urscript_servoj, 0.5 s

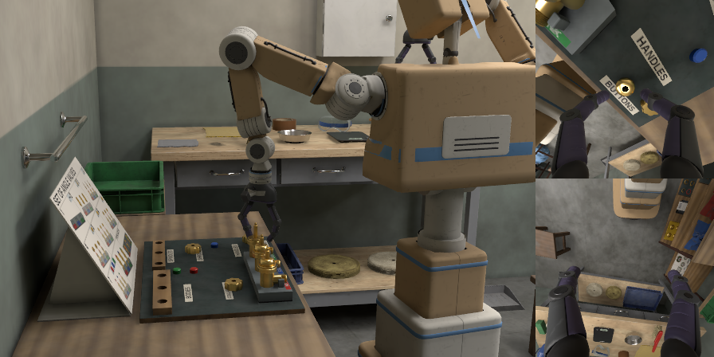R joints 156 -13 -146 64 -63 85 63, 393 -114 452, 0 0 -100, 0 100 0, 126, tips 0 -74 146, 0 74 147. L joints -31 125 -37 135 -14 -15 -13, 147 472 51, 0 0 -100, 70 71 0, 45, tips 0 31 146, 0 -30 147. Torso joints 518. Base. Camera -1484 967 609, 93 -29 -23, -30 -95 1
servoj([2.7151, -0.2235, -2.5440, 1.1228, -1.0969, 1.4844, 1.1048]) # right
rq_move(0) # right
set_thumb([0.000, -0.074, 0.146]) # right
set_index([0.000, 0.074, 0.147]) # right
servoj([-0.5354, 2.1786, -0.6464, 2.3613, -0.2530, -0.2640, -0.2199]) # left
rq_move(164) # left
set_thumb([0.000, 0.031, 0.146]) # left
set_index([0.000, -0.030, 0.147]) # left
set_torso([0.518])
set_base([0.000, 0.000, 0.0000])

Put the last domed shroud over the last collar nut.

servoj([2.7170, -0.2250, -2.5482, 1.1210, -1.0945, 1.4889, 1.1041]) # right
servoj([-0.6461, 2.1077, -0.5629, 2.3072, -0.2583, -0.3051, -0.2350]) # left
rq_move(212) # left
set_thumb([0.000, 0.018, 0.143]) # left
set_index([0.000, -0.011, 0.142]) # left
set_torso([0.517])
